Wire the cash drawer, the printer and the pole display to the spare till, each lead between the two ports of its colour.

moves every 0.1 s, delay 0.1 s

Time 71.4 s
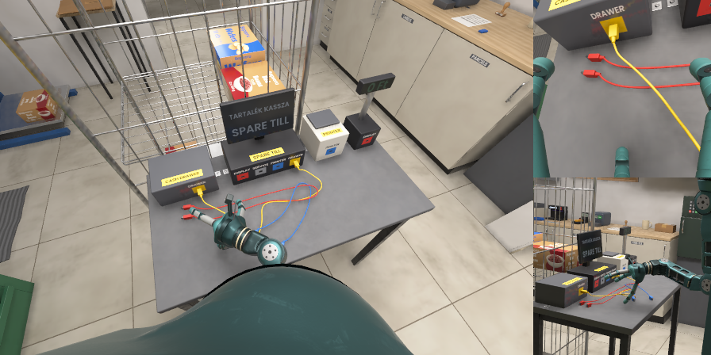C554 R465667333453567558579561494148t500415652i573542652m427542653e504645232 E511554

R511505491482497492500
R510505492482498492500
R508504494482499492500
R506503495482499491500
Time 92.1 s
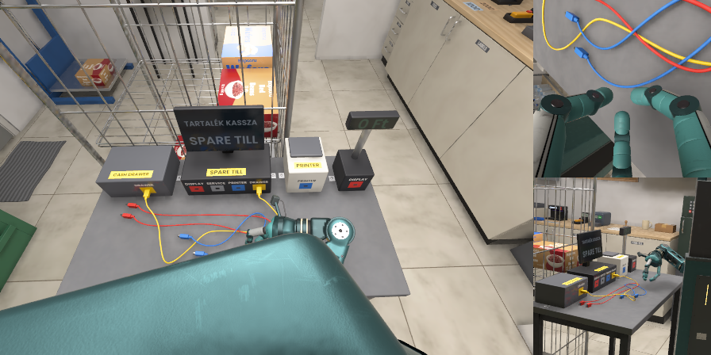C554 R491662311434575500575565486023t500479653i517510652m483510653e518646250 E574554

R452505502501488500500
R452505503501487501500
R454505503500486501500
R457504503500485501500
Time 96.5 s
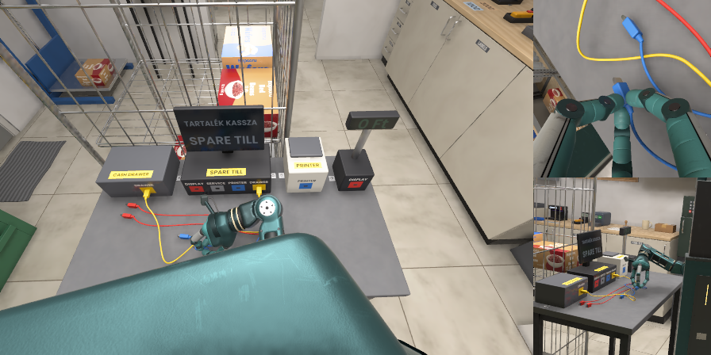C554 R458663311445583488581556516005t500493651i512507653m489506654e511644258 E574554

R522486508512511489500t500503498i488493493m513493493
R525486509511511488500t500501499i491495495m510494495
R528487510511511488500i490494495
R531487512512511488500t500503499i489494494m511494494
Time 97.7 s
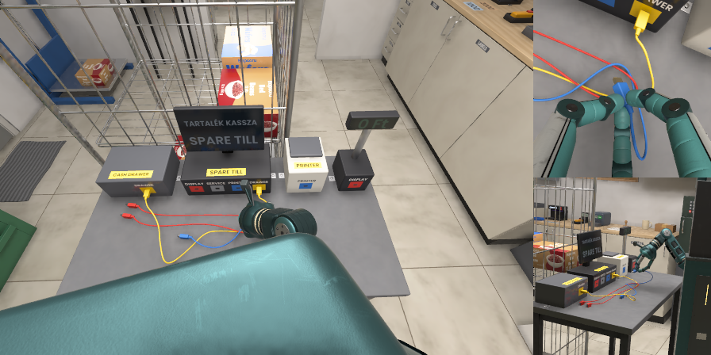C554 R499653329501587549599507486005t500493651i512507653m489506654e514646248 E574554

R536511517512511488500t500506497i485491491
R534512517512511488500
R533514517512511488500t500503498i488493493m512493493
R530516516512511488500t500501500i490494495m510494495
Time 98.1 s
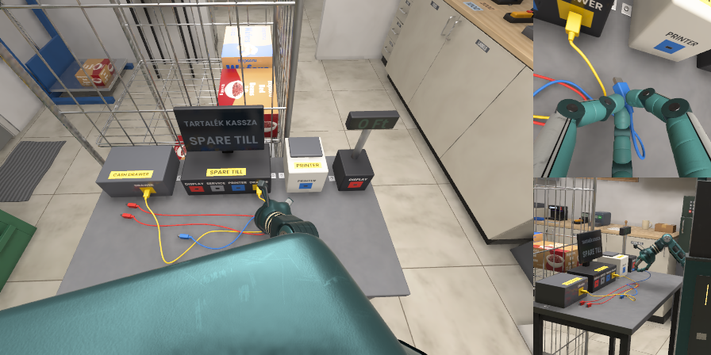C554 R515657336524576561595493471005t500494650i512507653m489506654e514647241 E574554

R527516516512511488500
R524516516512511488500t500502499m511494494
R522516515512511489500t500504498i488493493m513493493
R518514514513511489500i487492492m514492492
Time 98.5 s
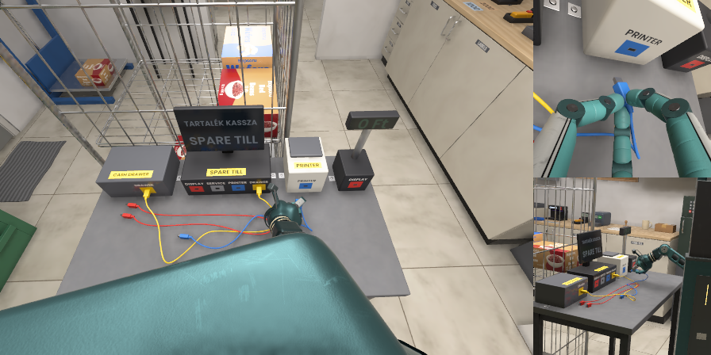C554 R527663343546559566587483454005t500493651i512507654m489506654e513647235 E574554

R514512513512511489500t500505497i485492492m515492491
R508509512510508491500t500506497i485491491m516491491
R505506511507506493500m515491491
R502503507504503496500t500501500i490494495m510494495
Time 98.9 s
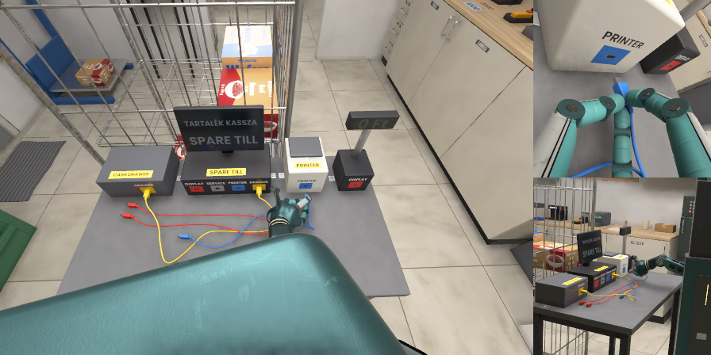C554 R534667349563540566577480439005t500494650i512507653m489506654e514647234 E574554

R500501503
hold
Rt500503498i489493494m512493493
R500500501501500500500t500504498i487493493m513493493
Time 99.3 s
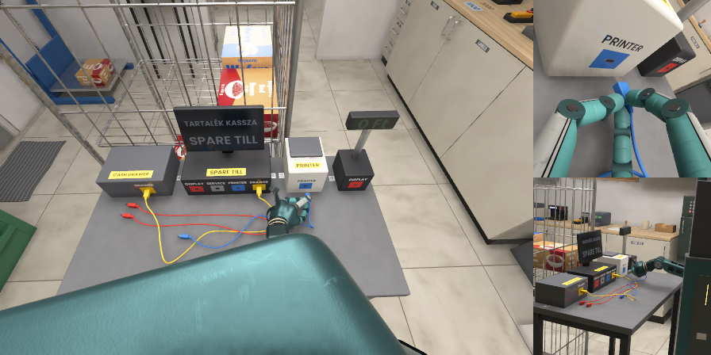C554 R534667350565537566575479438005t500493651i512507654m489506654e514647235 E574554

R498500507503500498500t500505498i486492493m514492492
R496501512505499496500t500505497i485491491m515491491
R497501513504499497500t500504498i487492493m513492492
R499500510t500502499i490494494m511494494
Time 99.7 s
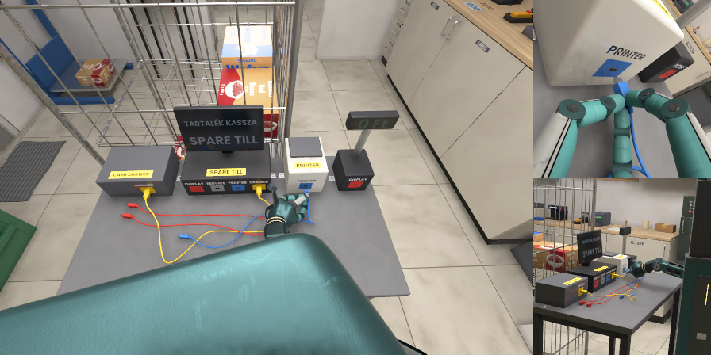C554 R533668353566532568575480437004t500494651i512507654m489506654e514647237 E574554

R500499506
R500500503
R500501502i488493494m512493494
R501501502i489494495m511494494
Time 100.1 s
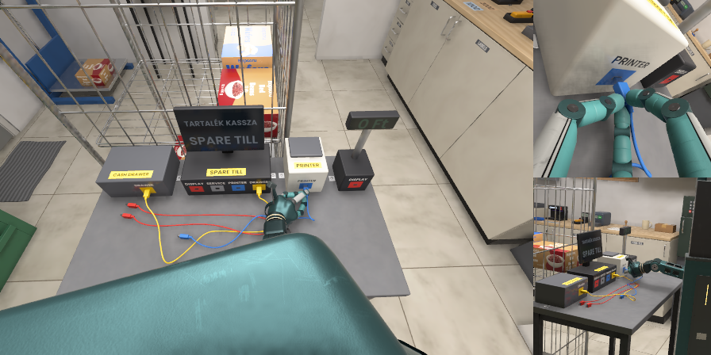C554 R533667356566531568575480437005t500494651i512507654m489506654e514647239 E574554

hold
R501501502t500503498i488493493m512493493
R500500504t500504498i487492493m513492492
R500499506t500505497i486492492m515492491
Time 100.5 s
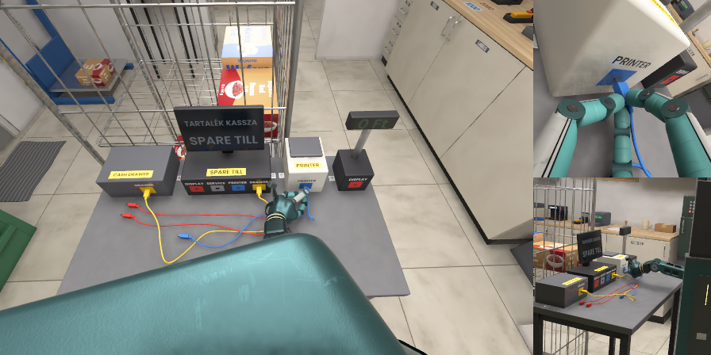C554 R533668356566531568575480437005t500494651i512507654m489506654e514647240 E574554

Ri485491492m516491491
Rt500506497i484491491m516490490
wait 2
R500498506498500499500t500501500i490494495m511493494
R500497507496500499500
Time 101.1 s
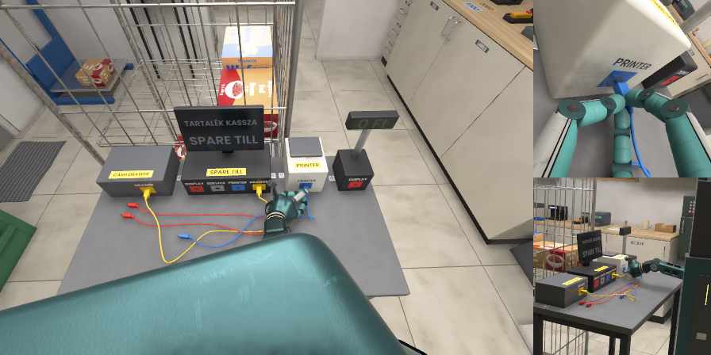C554 R533668357566531568575480437004t500495650i511507653m489506654e514647241 E574554

R500496508496499500500
R500497508497499500500t500502499
R501501508501500500500t500503499i488493494m513492493
R500505508505500500500t500504498i487492493m515492492
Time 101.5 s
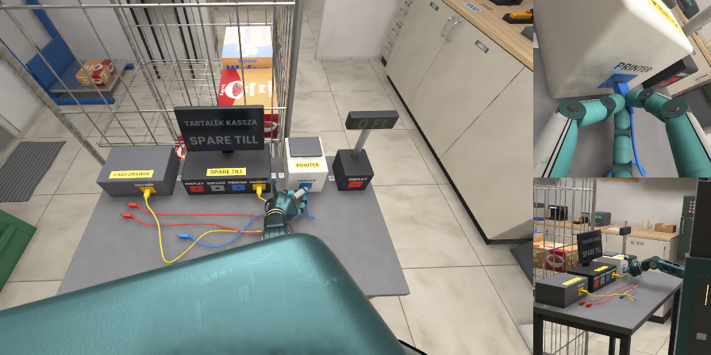C554 R533667358566535566575476438005t500494651i511507653m488507654e513647244 E574554

R500505508505499500500i486492492m516491491
R501501508t500502499i488493494m514492493
R501496509497499500500t500503498i487492493m515491492
R501492509493500500500t500504498i486492492m516491491
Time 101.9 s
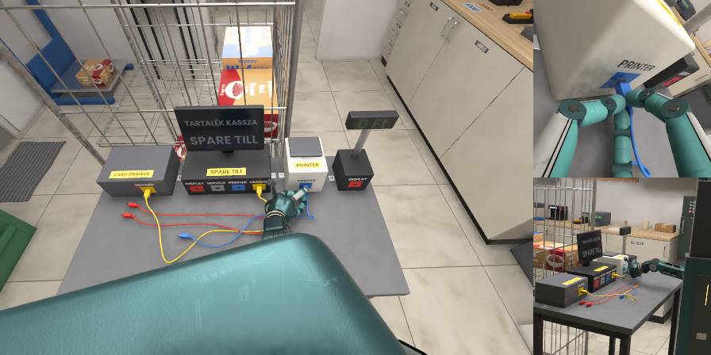C554 R533668359566532568575479437004t500495650i512507653m488507654e513647243 E574554

R501492509494500500500i485491491m517490490
R501495510t500505497i484491491m518489489
R501501509504499500500t500506496i483490490m520489488
R501505509509499500500t500507496i482490489m521488487
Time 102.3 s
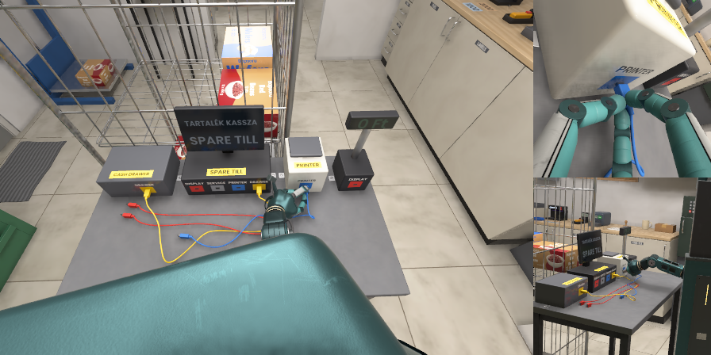C554 R533667359567537564574474438004t500496650i511506653m488507654e513647246 E574554

R501506508508499500500i481489488m522487487
R501503509t500508496i480488488m523487486
R501498509498499500500t500508495i479488486m524486485
R501493509495499500500t500506497i481489489m521488488
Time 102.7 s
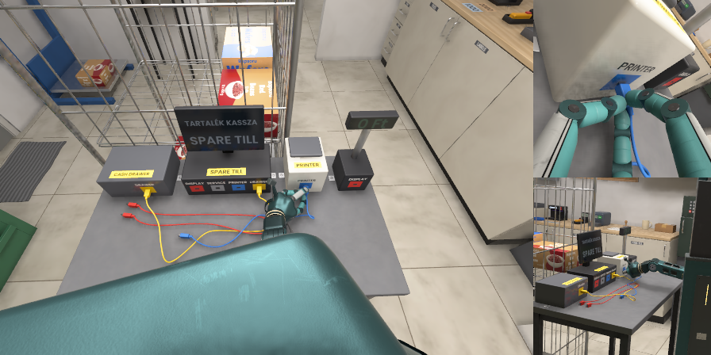C554 R533668359566532568574479437004t500496649i511506653m488507654e513647244 E574554

Rt500503499i486492492m517490491
R501498507t500504498i485491491m518489490
Rt500505497i484491490m520489488
Rt500506497i483490490m521488488
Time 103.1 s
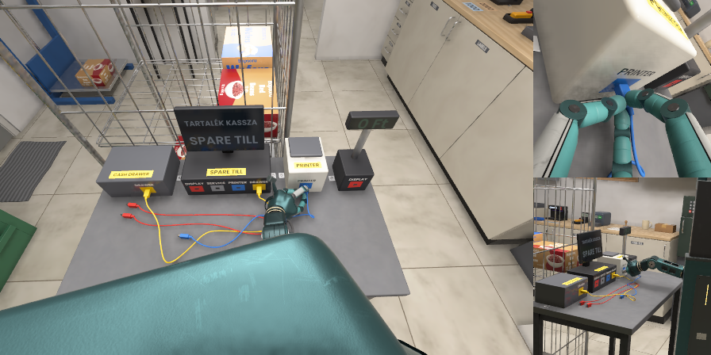C554 R533667359566535566575476438004t500496650i511506653m488507654e513647245 E574554

Rt500507496i482489489m522487487
Ri481489488m523487486
Rt500508495i480488487m524486485
R501499503t500509495i479488486m525486484
R501499500t500510494i478487485m526485483
R501499499t500509495i478488486m524486484
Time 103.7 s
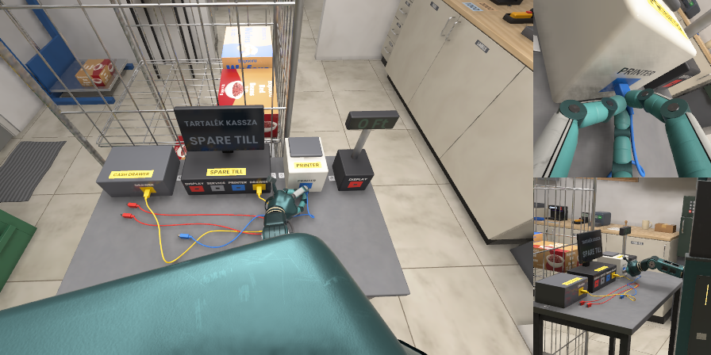C554 R533667359566535567575476438003t500496650i511506653m488507654e513647244 E574554

R501499498501500500500t500505497i484490490m519489489
R501499500t500501500i489494494m513492493
R501499503t500499500i491495495m511493494
Rt500496501i495497496m507496495
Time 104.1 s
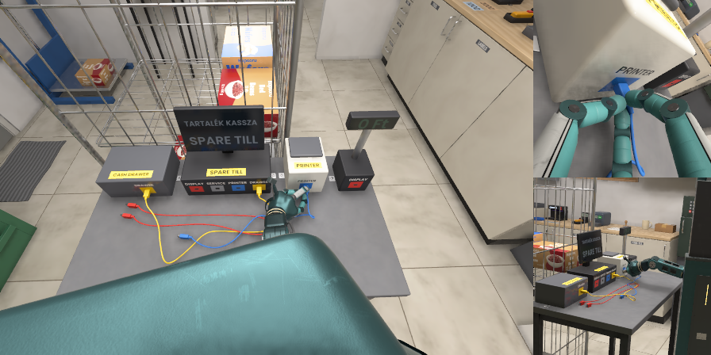C554 R533667358566534567575477438004t500496650i511506653m488507654e513647243 E574554

Rt500489502i501501498m500500497
R500501502t500486502i506503499m495503498
R500501500t500488502i507504500m495503499
R498500498m495503500
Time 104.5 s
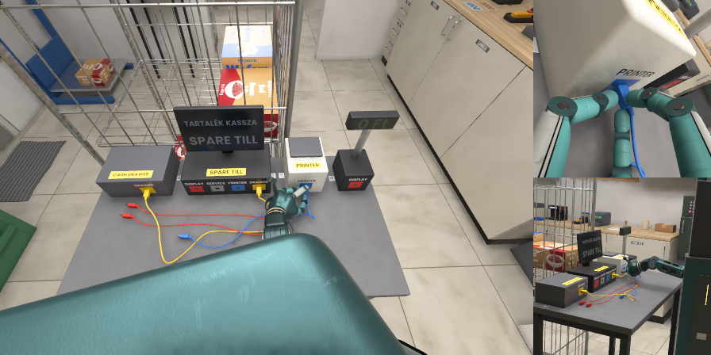C554 R533667359566534567575477438016t500484652i514508652m485509652e513647243 E574554

R497499496m498501500
R493497493i501500500
R490495490
R487490487
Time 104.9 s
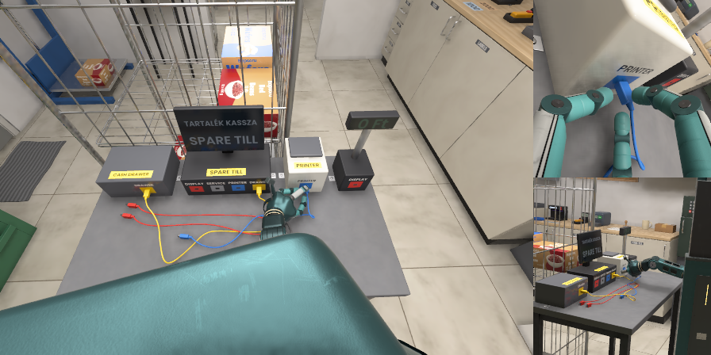C554 R531666357566534567575477438025t500480653i518510652m482510652e513647242 E574554

R486486486
R491489491
hold
R500500500
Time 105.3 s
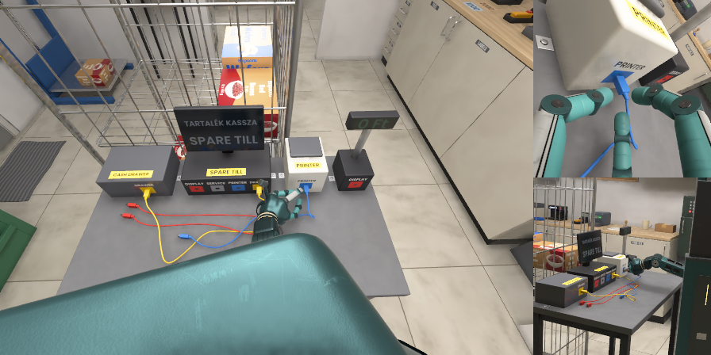C554 R527662353566534567575477438025t500479653i518510652m482510652e514647239 E574554

hold
hold
R500497497499500504500
R501495494498500510500
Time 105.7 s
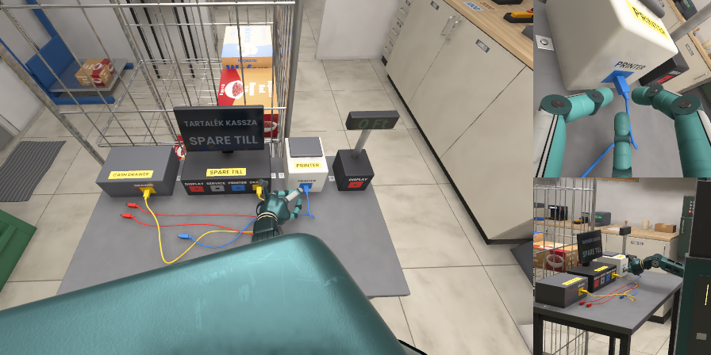C554 R527662352566535567575477438025t500479653i518510652m482510652e514647238 E574554

R504494491497499515500
R506494488496499517500
R508495486496499518500
R509496484496499518500
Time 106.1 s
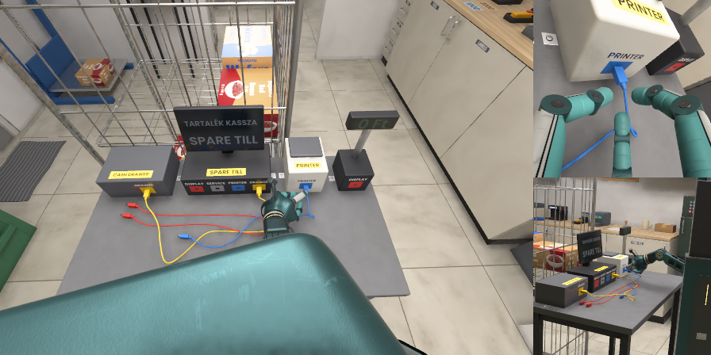C554 R528660348555551565579491440025t500479653i518510652m482510652e514647236 E574554

R511496483497499518500
R512496481496499518500
R514497480496499518500
R515498479496499519500
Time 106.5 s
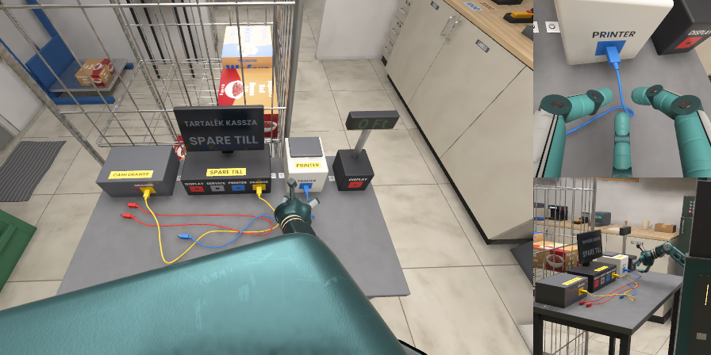C554 R532659340538567563580509441025t500479653i518510652m482510652e513647233 E574554

R515499479496499519500
R515499479496499518500
R516499479496499518500
R516499479496499518500
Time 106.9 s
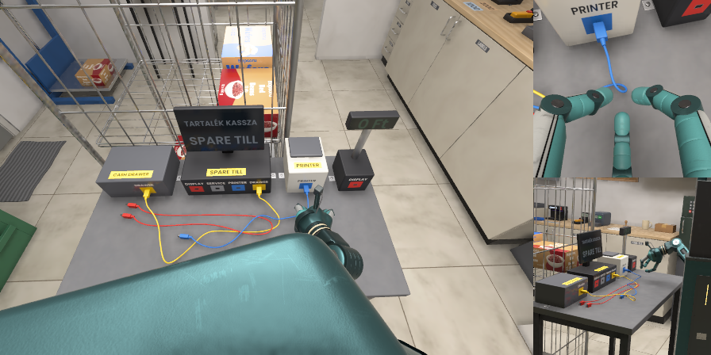C554 R538659331517578560576528442025t500479653i518510652m482510652e511647234 E574554

R516500479496499518500
R516500480496499518500
R515500481496498518500
R515500482496498518500
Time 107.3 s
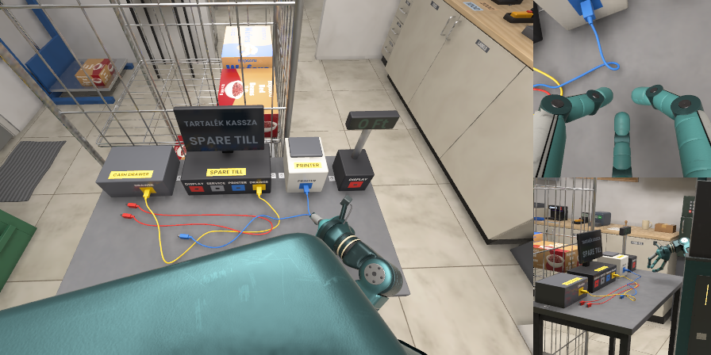C554 R544659322494583556568545441025t500479653i518510652m482510652e514647239 E574554

R514501484496499518500
R512501485495499518500
R510501488495499519500
R509501490496499518500
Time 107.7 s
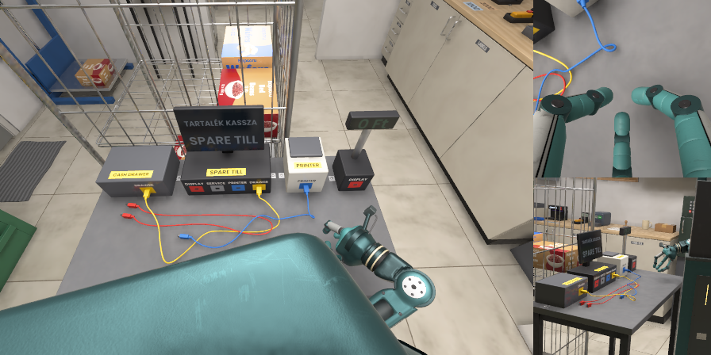C554 R549659315471581551555558440025t500479653i518510652m482510652e521646243 E574554

R507500493497499515500
R505500495497499511500
R502500498498500506500
hold
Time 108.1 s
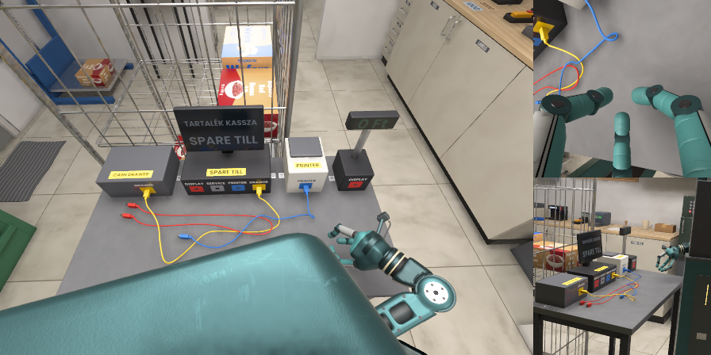C554 R551659312454575547543565438025t500479653i518510652m482510652e528645246 E574554

R500500500500500500500
hold
hold
B500500504
B500500512
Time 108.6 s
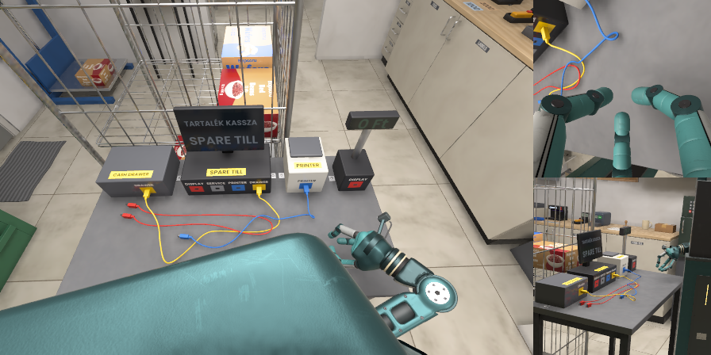C554 R551659312454575547543566438025t500479653i518510652m482510652e528645246 E574554

B500500523
R499500501 B500500532
B500500540
B500500548
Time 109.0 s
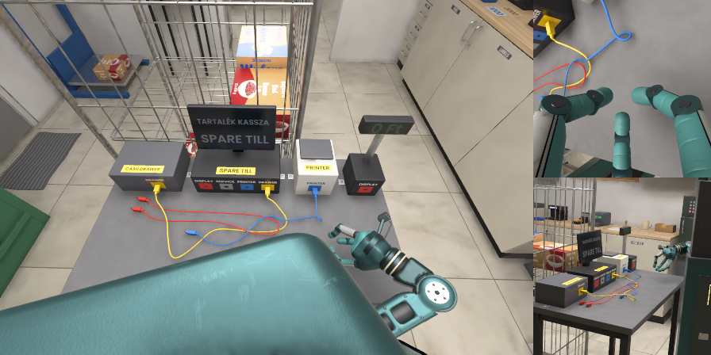C554 R551659312454575547543566438025t500479653i518510652m482510652e528645245 E574554

B500500556
R499500500 B500500562
B500500568
B500500573
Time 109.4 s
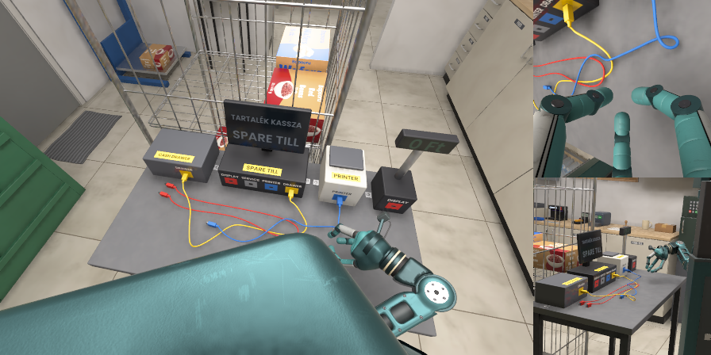C554 R551659312454575547543566438025t500479653i518510652m482510652e528645245 E574554

B500500577
B500500581
B500500583
R500500500500499500500 B500500584
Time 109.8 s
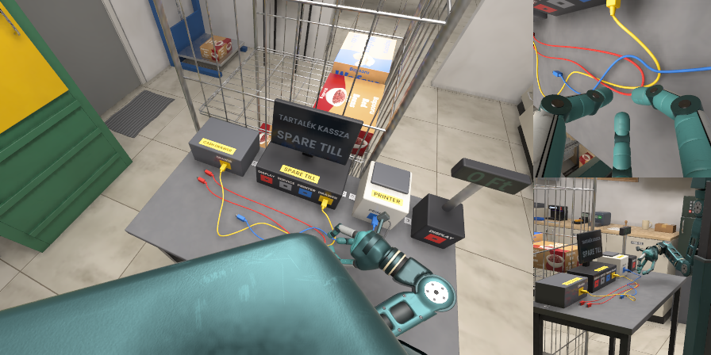C554 R551659312454575547543566438025t500479653i518510652m482510652e528645245 E574554

B500500585
B500500584
B500500582
B500500578
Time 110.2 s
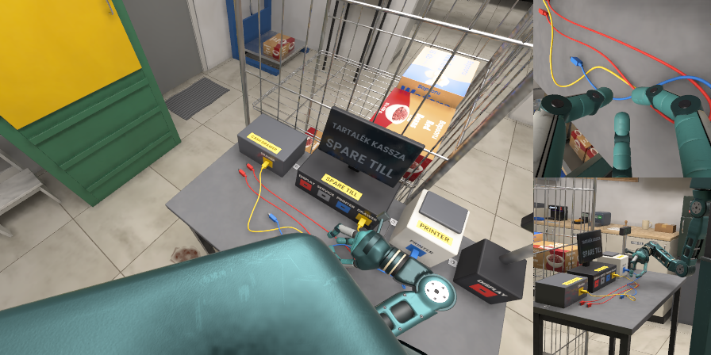C554 R551659312453575547543566438025t500479653i518510652m482510652e529645245 E574554

B500500575
B500500570
B500500564
B500500557
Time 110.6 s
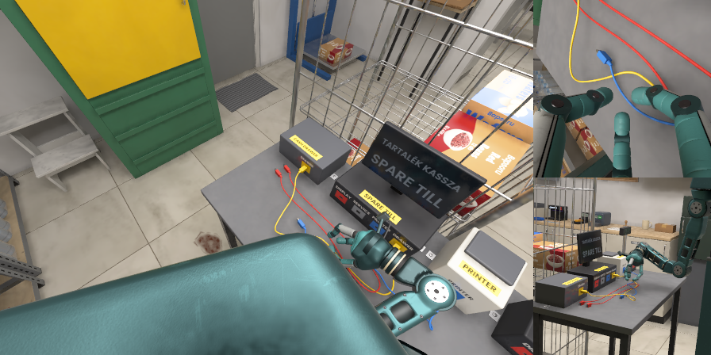C554 R551659312453575547543565438025t500479653i518510652m482510652e529645245 E574554

B500500551
B500500543
B500500534
R501500499500501500500 B500500525
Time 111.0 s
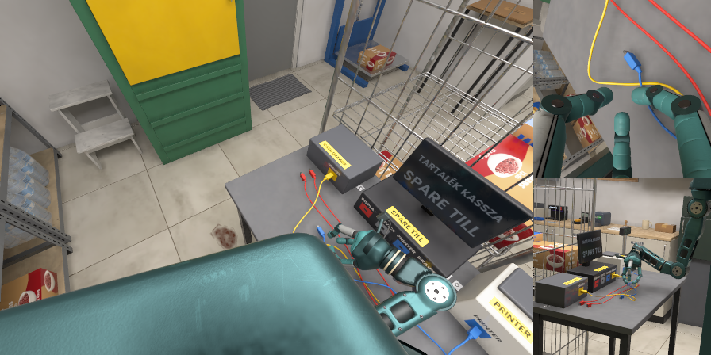C554 R551659312453575547543565438025t500479653i518510652m482510652e529645245 E574554

B500500516
hold
hold
hold
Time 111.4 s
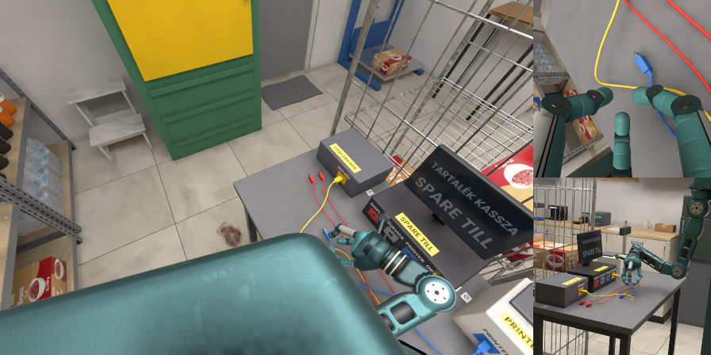C554 R551659312454575547543565438025t500479653i518510652m482510652e528645246 E574554

B500500500 E494500
E474500
E443500
E408500
E380500
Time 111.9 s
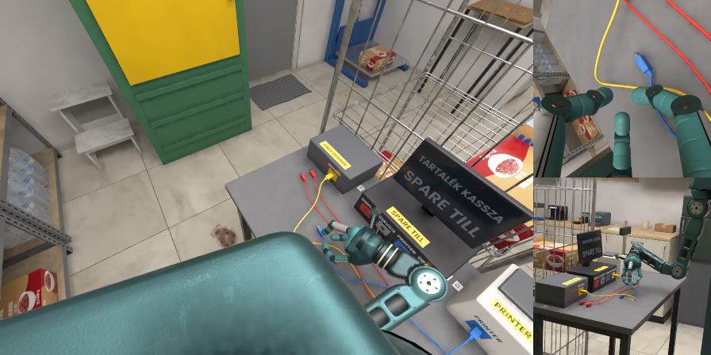C554 R544659316450575543548565442025t500479653i518510652m482510652e527645248 E569554

E363500
E360500
E372500
E397500
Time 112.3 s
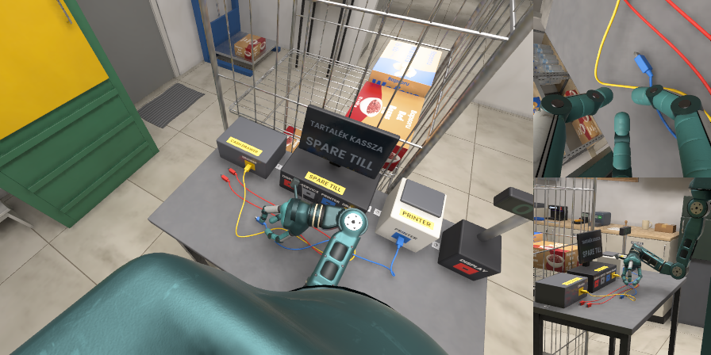C554 R497659326435575511571565474025t500479653i518510652m482510652e517645259 E539554

E432500
hold
hold
hold
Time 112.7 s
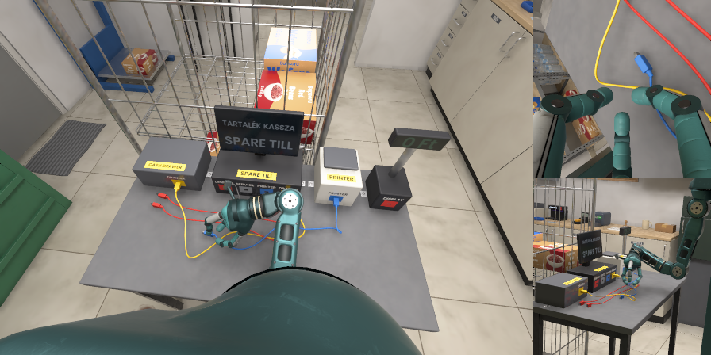C554 R465659319435575487576565501025t500479653i518510652m482510652e508645263 E518554

hold
hold
hold
R494508509
R489516518
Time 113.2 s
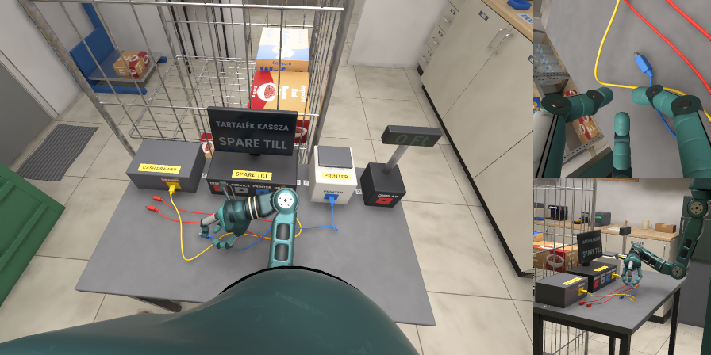C554 R463659319435575486576565502025t500479653i518510652m482510652e507645263 E517554

R487518521
R488516519
R492510511
hold
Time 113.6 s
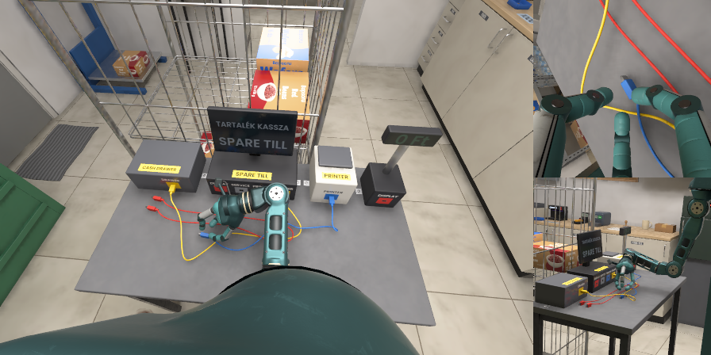C554 R458666326435575486575566502025t500479653i518510652m482510652e506644269 E517554

hold
hold
R496503495500497500500
R493507491500494500500
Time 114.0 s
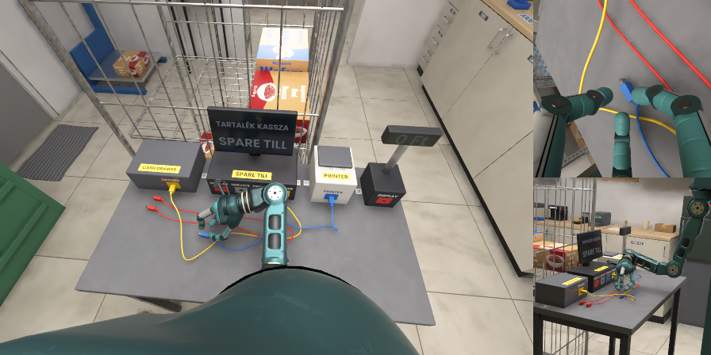C554 R458667327435575486576565503025t500479653i518510652m482510652e506644270 E517554

R494511493
R498512497500498500500
R500512499
R500511500t500503500i498499500m502499500
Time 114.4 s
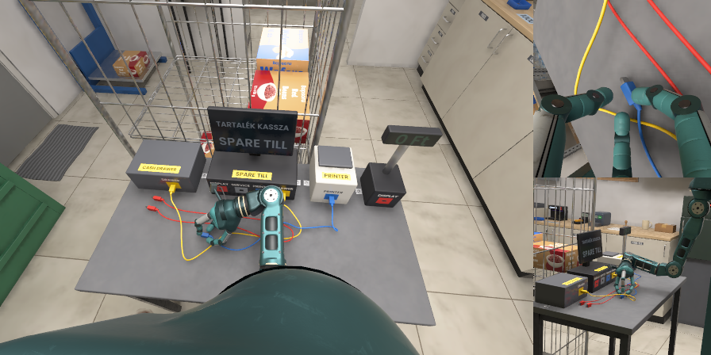C554 R456671324436575482575566507025t500479653i518510652m482510652e506644269 E517554

R500507500t500506500i496498500m504498500
R500504500m504498500
Rt500506500i496498500m504498500
R500501500t500505500i496498500m504497500
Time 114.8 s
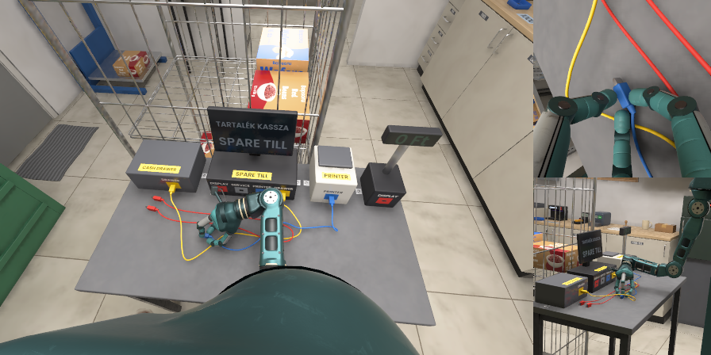C554 R456674324436575482575566507016t500485653i515509652m485509652e506644269 E517554

Rt500505500i496498500m504497500
R500501500t500506500i495497500m502499500
Rt500504498i496497498m504497498
Rt500505496i493496495m508496495
hold
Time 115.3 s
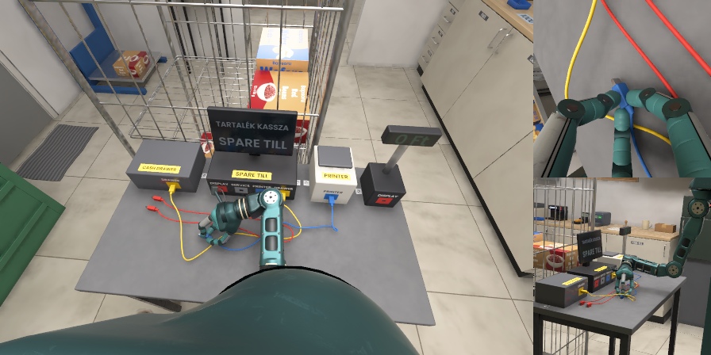C554 R456674324436575483575566507010t500489654i512507653m487507653e505644270 E517554

Rt500506497i492496496m508495496
R500496500
R500491500
R500483500
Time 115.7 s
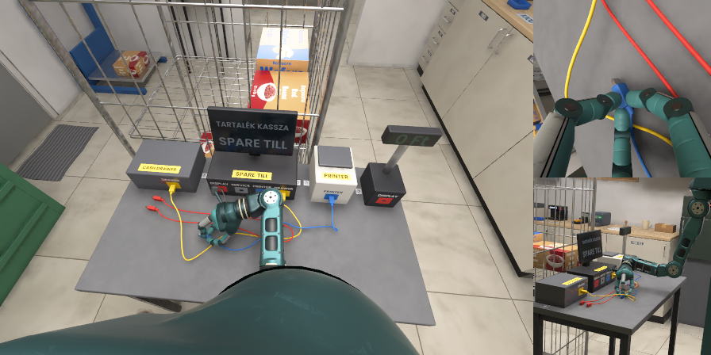C554 R456674324436575482575566507007t500491651i512507652m488507652e505644269 E517554

R500478500
R500484500
R500493500
hold
